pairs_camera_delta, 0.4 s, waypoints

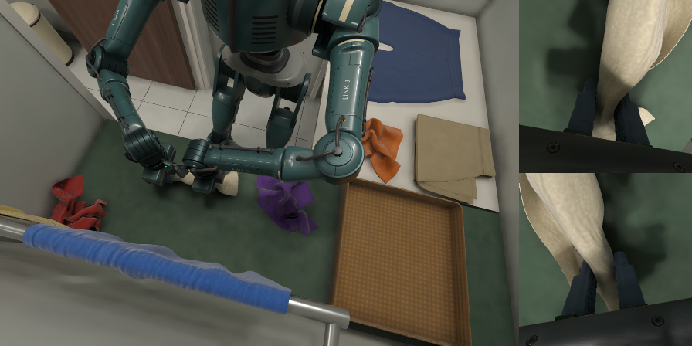R -278 9 739, -4 36 93, -21 91 -36, 19. L -145 35 736, -4 36 93, 21 -91 36, 18. Base. Camera 1530, 5 -36 -93

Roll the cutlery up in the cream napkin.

R: position x=-4 y=+6 z=-26 rotation rx=-0.5 ry=+0.0 rz=+0.0 grip=-3 | L: position x=-3 y=+6 z=-24 rotation rx=+0.0 ry=+0.1 rz=+0.1 grip=-2 | base forward=+0 left=+0 turn_left=+0.0
